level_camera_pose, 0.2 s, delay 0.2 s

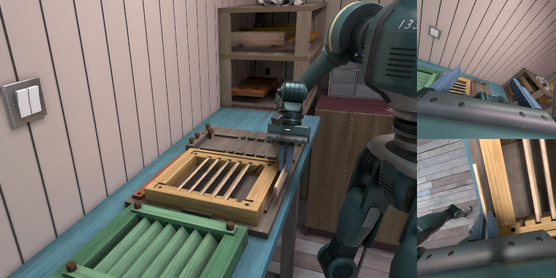R 196 448 862, -13 95 -29, -92 0 40, 8. L 280 -45 700, -75 18 63, 55 -35 76, 110. Base. Camera 529, -1 38 92, 100 4 0
R549612465487595471408500540008 L570489425425518563555465576110 B500500500

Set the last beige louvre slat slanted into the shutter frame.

R544601462469593479410479539000
